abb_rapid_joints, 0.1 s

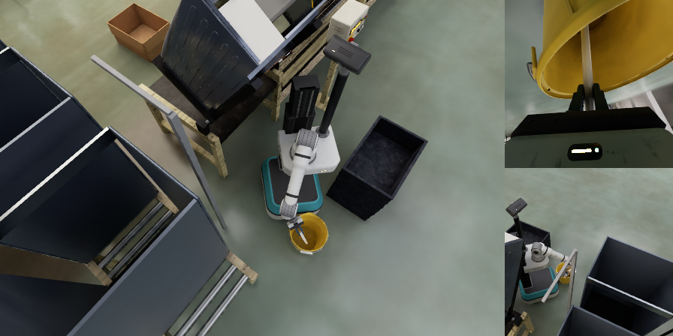R joints 23 113 90 -42 -63 -3, 431 -13 281, 63 38 -67, -32 92 22, 17. Torso joints 405. Camera 862 -359 2382, -43 2 -90, 11 99 -3
MoveAbsJ [23.2,112.5,89.8,-42.5,-62.8,-2.7], vmax, fine, tool0;
g_MoveTo 17.1;
Set_torso [405.5];

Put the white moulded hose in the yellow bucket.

MoveAbsJ [23.3,112.6,89.8,-42.5,-62.9,-2.8], vmax, fine, tool0;
g_MoveTo 56.2;
